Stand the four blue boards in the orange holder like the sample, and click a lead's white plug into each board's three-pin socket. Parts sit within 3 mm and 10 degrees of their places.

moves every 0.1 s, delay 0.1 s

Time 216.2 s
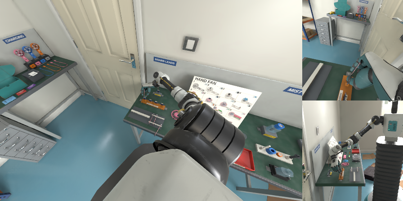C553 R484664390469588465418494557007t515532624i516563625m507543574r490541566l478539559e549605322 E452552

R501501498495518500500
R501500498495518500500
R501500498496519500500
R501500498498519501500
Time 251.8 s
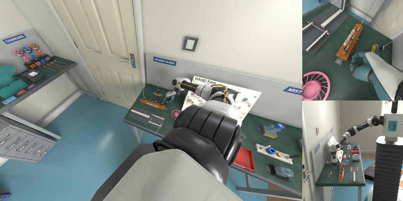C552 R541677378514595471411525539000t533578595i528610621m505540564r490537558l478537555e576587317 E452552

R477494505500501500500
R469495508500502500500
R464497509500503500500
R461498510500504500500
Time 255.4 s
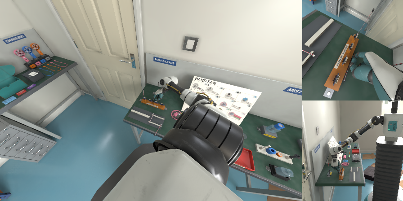C552 R518677384512594470414525544000t533578595i529609622m505540564r490537558l478537555e561602318 E452552

R488498503500501499500
R488499503
R491500502
R496501500
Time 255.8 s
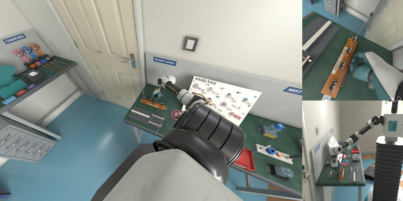C552 R514677386513594469414526544000t533578595i529610622m505540564r490537558l478537555e556604319 E452552

R499502499
R500503499
hold
Ri500500499
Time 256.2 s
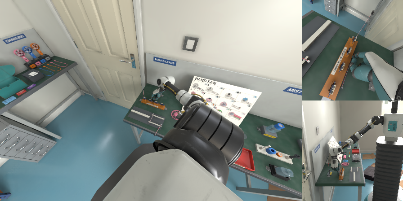C552 R514678386513594469414526544000t533578595i529610622m505540564r490537558l478537555e555605319 E452552

Ri500500499
Ri501501499
Ri501500500
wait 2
R501499498
R502499497
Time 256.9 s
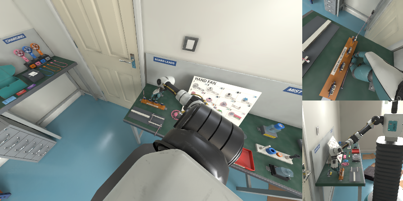C552 R514679386513594470414526545000t533578595i529610621m505540564r490537558l478537555e554605319 E452552

R504498497
R504498496500500500500
R505498496i500498501
R506498496
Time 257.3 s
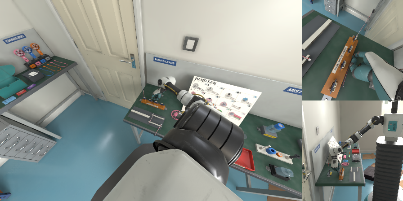C552 R515679385513594470414526545000t533578595i529611621m505540564r490537558l478537555e556605318 E452552

R507498497
R507498496500499500500
R507498496
R506498497
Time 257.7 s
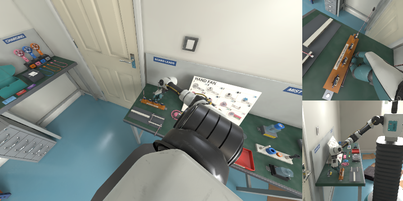C552 R518678384513594470414526544000t533578595i529610621m505540564r490537558l478537555e559603318 E452552

R503499498500499500500
hold
hold
R504498497
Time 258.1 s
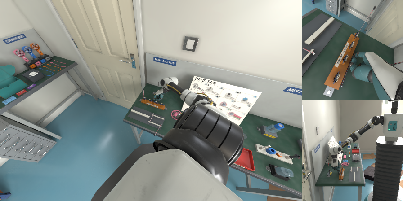C552 R520679384513595470414526543000t533578595i529610622m505540564r490537558l478537555e561602318 E452552

R509498495500499500500
R513498494500498500500
R514498494500497500500
R514499494500497500500i500501500
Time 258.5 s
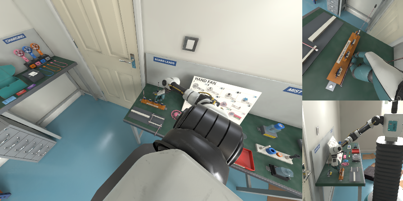C552 R524679382513595470413525541000t533578595i529610622m505540564r490537558l478537555e565599317 E452552

R514498494500497500500
R514498494
R515498494500498499500
R514499494500497499500i500499500
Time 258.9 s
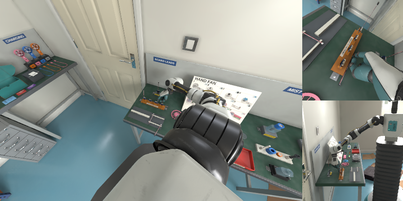C552 R529679380514595470411525539000t533578595i529611621m505540564r490537558l478537555e568596317 E452552

R514498494
R510497496500498500500
R506494498
R502488500
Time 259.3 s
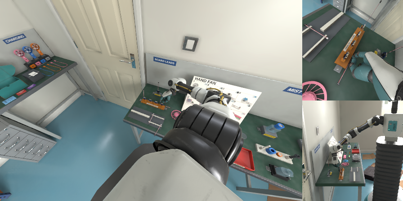C552 R534678379515595471410526536000t533578595i529610621m505540564r490537558l478537555e572593317 E452552

R502482501
R504475503
R507471503
R507470503
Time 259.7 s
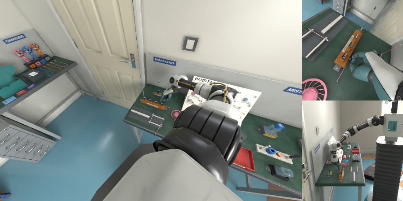C552 R536671379516595471410526536000t533578595i529610621m505540564r490537558l478537555e575586319 E452552

R506474502
R503484501
R501493499
hold
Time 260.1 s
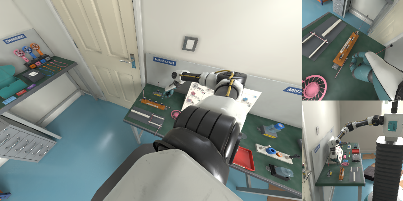C552 R538663381516595471410526536000t533578595i529610621m505540564r490537558l478537555e578571323 E452552

hold
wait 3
Rt499494508i498499501
Rt497475523i494498502m501501503r500501501
Rt491438531i491496502m501501505r500500502l501501501
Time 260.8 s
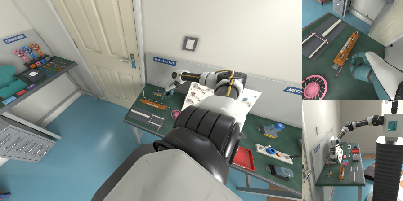C552 R538663381516594471410526536000t533574599i527610622m505540564r490537558l478537555e578571323 E452552

Rt488429522i492496502m501502508r500501505l501501503
Rt487443507i493497501r500503507
Rt490468497i495499500m500502505
Rt494482496l500500501
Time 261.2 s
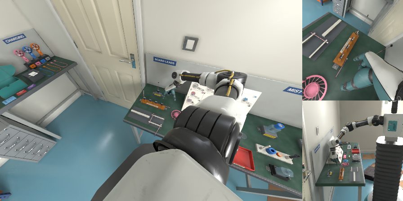C552 R538663381515594471410526536058t519501627i517606624m506542572r490539565l479538557e578571323 E452552

Rl501500501
hold
Rl501501501
Rl500501501
Rt500504501i500498501l500501501
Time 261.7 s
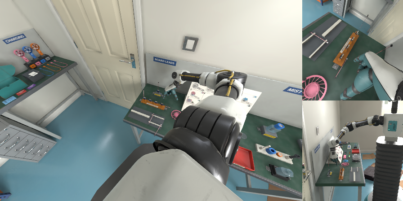C552 R538663381515594471410526536071t515488623i515604624m506543574r490541566l479538559e578571323 E452552

R496497499500503500500t500516501i500488501
R490497501500506500500t500515500
R484498502499511500500t500512496i500488496
R479499503498516500500t500509491i500489488
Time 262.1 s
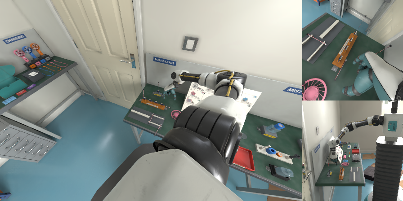C552 R535663381513594469413526543048t516504623i515590625m506543574r490541566l479539559e578573323 E452552

R476499503498519500500t500511484i501488483
R477498504499520499500t500510486i501490487
R479498504499520499500t500511491i501490494
R481499504499520499500t501510497i501490499
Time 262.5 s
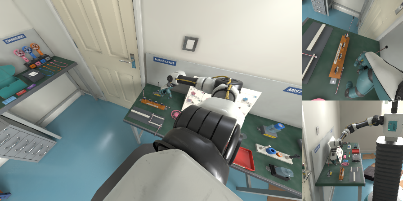C552 R527663383506593465426528561029t516516608i516576608m506543574r490541566l479539559e578578321 E452552

R483499504500520500500t502512499i502488499
R486499503500520499500i501495500
R489499503501520499500i501495500
R491500502501520499500t500503500i500496500
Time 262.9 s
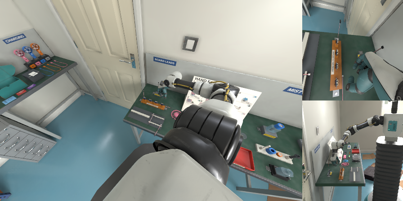C552 R521663385497593464446529579011t518529606i518565608m506543574r490541566l479539559e577583319 E452552

R495500502501520499500t499495500i500498499r500500499
R497500501502519499500t499496500i500499500
R500500500502519498500t500502500i500499500
R501500499503520498500t501504500
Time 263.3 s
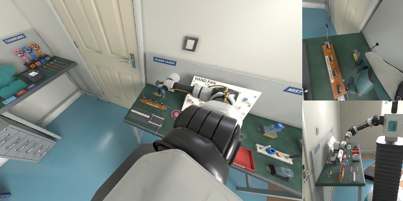C552 R519664386489594469473527592011t517527606i518562608m506543574r490541566l479539559e577587316 E452552

R504501498503520499500t501505500
R506502497504519499500t500501499i500498499
R510502496505519499500t500499500i500499500
R512502494506519499500t500500499i500499500
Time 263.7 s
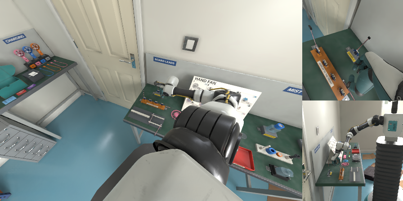C552 R521665386483596478499522597006t517531606i518561607m506543574r490541566l479539559e580588313 E452552

R515502491506519499500t500502499i500498499m500500498r500500498l500500498
R517502488507519499500t500501500i500499500m500501500r500499500l500500501
R521503484508518499500t500500501i500501500l500500501
R524504479509517499500t500500501r500500501
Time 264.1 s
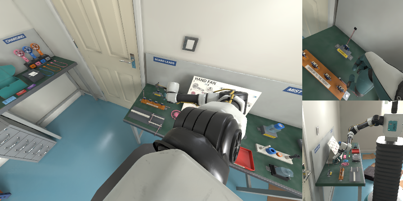C552 R527667383481598490522514597005t518532606i518560607m506543573r490540565l479539559e583585311 E452552

R524505474509515500500m500500501
R524506470509513500500t500501500
R517509476507509500500
R508512487
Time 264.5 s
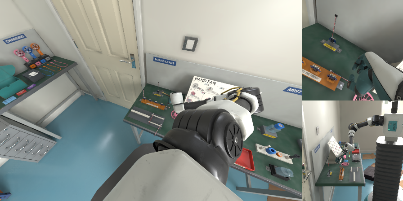C552 R537669373481598507540501591005t518532606i518562608m506544574r490540566l478539560e589577307 E452552

R500514497
R497515501500500500500
R496513501
R496510500
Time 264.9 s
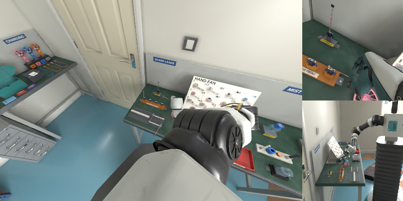C552 R537675372481598509543500590005t518533606i518562608m506544574r490540566l478539560e589590296 E452552

R497505500
hold
hold
hold
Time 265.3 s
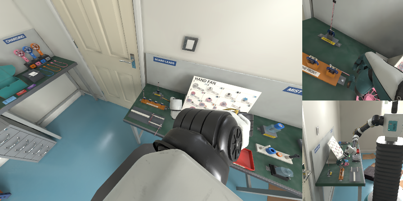C552 R537678372481598509543500590005t518533606i518562608m506544574r490540566l478539560e587596293 E452552

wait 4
R498499501
hold
hold
hold
R499501500
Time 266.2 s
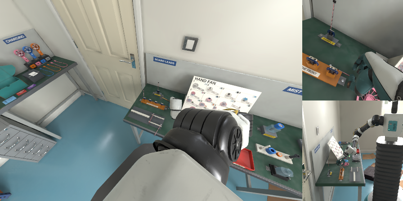C552 R537678372481598509543500590005t518533606i518562608m506544574r490540566l478539560e586596293 E452552

R499504500
R498508500
R498511500
R498511501
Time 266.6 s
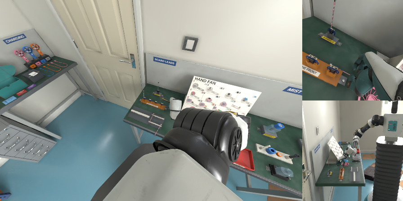C552 R537680372481598509543500590005t518533606i518562608m506544574r490540566l478539560e585599291 E452552

R498508501
R498506500
R499504500
R499503500
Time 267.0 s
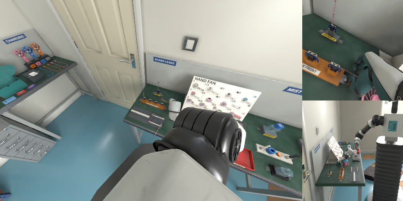C552 R536684373481598509543500590005t518533606i518562608m506544574r490540566l478539560e582604288 E452552

hold
R498500500
hold
hold
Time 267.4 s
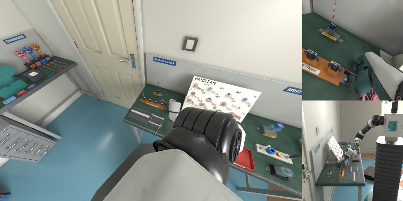C552 R536685373481598509543500590005t517533606i518562608m506544574r490540566l478539560e581605288 E452552

R499499500
Rt500499501
hold
hold
Rt500504500i500495500
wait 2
Rt500502500i500495500
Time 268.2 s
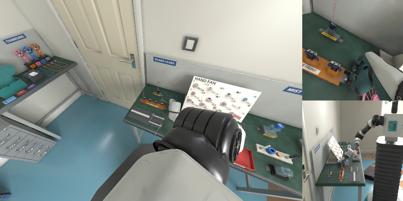C552 R536685373481598509543500590000t517536606i518557608m506544574r490540566l478539560e581605288 E452552

hold
Rt500496500i500495500
Rt500499500i500499499
Rt500501500i500498499m500500497r500500498l500500498
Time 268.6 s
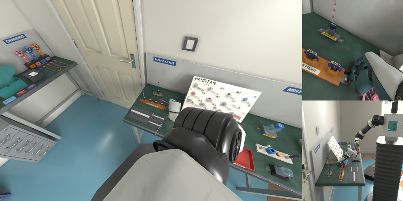C552 R536685373481598509543500590000t517536606i519553608m506544574r490540566l478539560e581605288 E452552

Rr500500497l501500497
Rm500500497r500500497
Rt500502499i500499499m500500497r500500497l501500498
Ri500499500m500500497r500501498l500501498
hold
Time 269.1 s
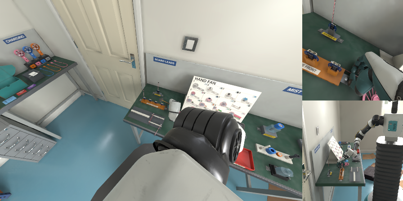C552 R536685373481598509543500590000t517538605i519551607m507544570r490540562l479539556e581605288 E452552

Ri500499500r500501499
R499497500
R499494500t500502500
R499492500i500499500
R498490499
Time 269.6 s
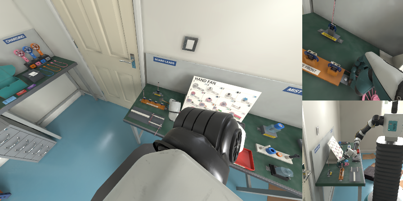C552 R537684373481598509543500590000t517538605i519551607m507544569r490541561l479540555e582604288 E452552

R499491499i500498499
R499493500
R499496500t501502499
hold
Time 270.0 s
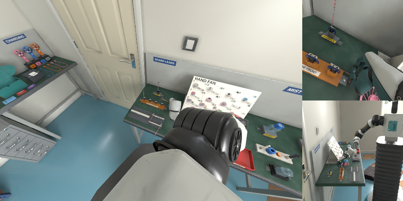C552 R536681373481598509543500590000t517539606i519551607m507544569r490541561l479540555e584601290 E452552

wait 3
Rt500501500i500499500
Rt500498500i500504500m500500502r500500502l500500501
Rt500495501i499509500m500500505l500500502
Rt500494501i499510500m500500505
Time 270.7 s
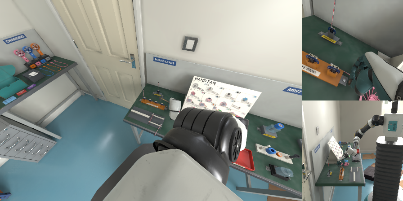C552 R536681373481598509543500590000t517538606i519553607m507544570r490541562l479540556e584601290 E452552

Rm500500502r500500502l500500502
Rt500498500m500500501
R499499500500501499500r500500502
R499499499499501498500l500499501
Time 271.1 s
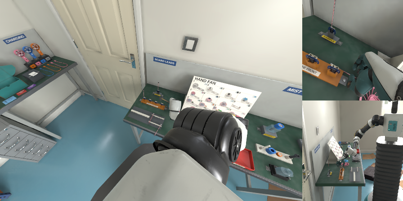C552 R536681373481598509543500590005t517533607i518562608m507544574r490541564l478540558e584601290 E452552

R500500499498501496500r500499501
R501501498497501494500r500499501
R502503498497501493500l501500501
R502503497497501493500
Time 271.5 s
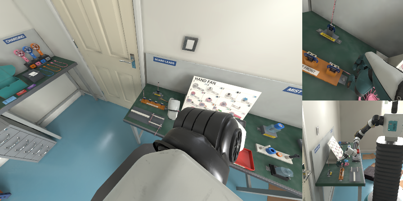C552 R537682372487599506544500590005t517533607i518562608m507544574r490540566l478539559e582603290 E452552

R501503498498501495500
R500503499498500497500
R499503500
R499502500500500499500
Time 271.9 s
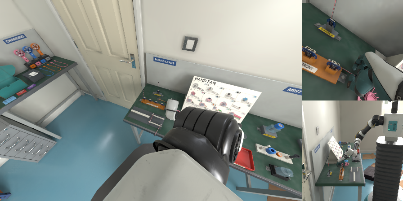C552 R538684371493600503545501590005t517533607i518562608m507544574r490540566l479539560e579607289 E452552

R499502499
R499502500
R499501500
hold
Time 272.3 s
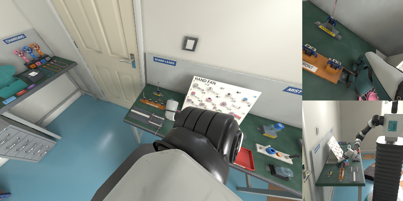C552 R539685371494600503545500589005t517533606i518562608m507544574r490540566l479539560e578608288 E452552

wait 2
R498499500502500499500
R498499499503500499500
R498500499503500499500
hold
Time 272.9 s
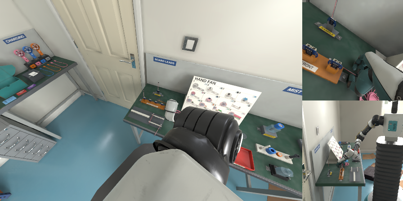C552 R538685371494600506545497589005t517533606i518562608m507544574r490540566l479539560e577609287 E452552

Rt500499500
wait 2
R499499500t500504501i500495500
hold
Ri500495500
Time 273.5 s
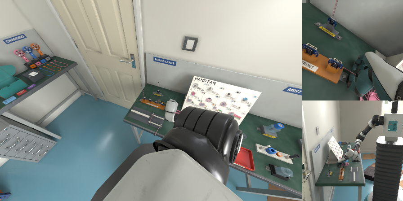C552 R538685371495600507545496589004t517534606i518561608m507544574r490540566l479539560e577610286 E452552

Ri500495500
Rt500501500i500495500
Rt500496500i501495500
Rt500500499i500498499l500500499
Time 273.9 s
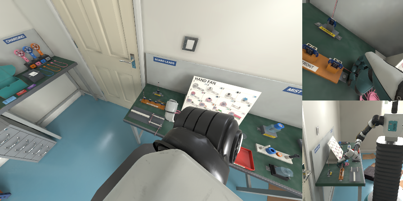C552 R538685371495600507545496589000t517537606i519554608m507544574r490540566l479539560e577610287 E452552

Rt500501499i500499499m500500497r500500498l500500497
Rr500500497
Rm500500497l500500497
Rt500501500i500499500m500500497r500501498
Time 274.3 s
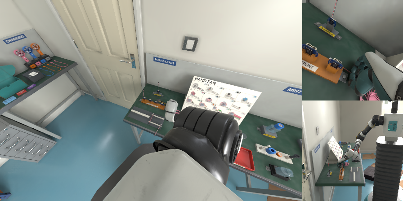C552 R538685371495600507545496589000t517537605i519552607m507544572r490540564l479539557e577610286 E452552

Rr499501498l500501498
hold
Rt500502500
R499497500
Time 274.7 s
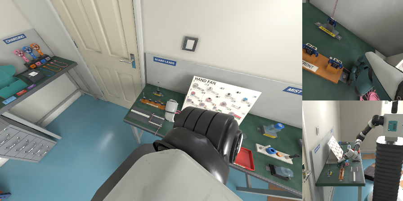C552 R538685371495600507545496589000t518538605i519551607m507544569r490541561l478540555e577610286 E452552

R499496500
R499494500i500498499
R499492500
R499491500r500500499
